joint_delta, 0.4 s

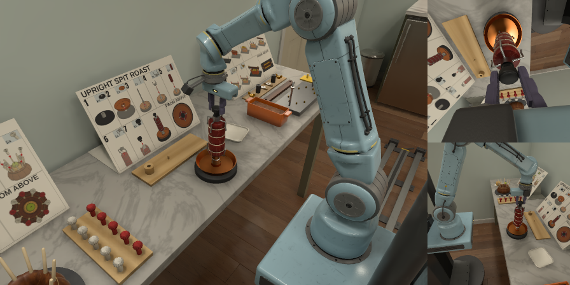R joints -4 19 -11 104 -14 68 64, 517 -38 246, 0 1 -100, -100 3 0, 30. Torso joints 536. Base. Camera 5 611 722, 49 -63 -60, -78 -62 1

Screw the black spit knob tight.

R425505387508541506954494 B500500500
